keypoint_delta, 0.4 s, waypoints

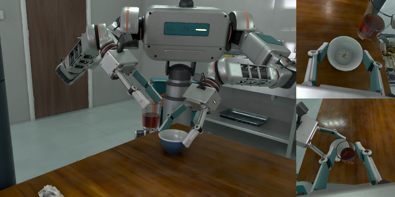R 11 183 706, 65 64 -41, -53 0 -85, 56. L 90 291 701, -58 68 -44, -60 0 80, 94. Camera 1093, 1 25 97, 100 -3 0

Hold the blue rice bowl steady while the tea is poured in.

R514493492474524501491515514 L500500500503500496497500505
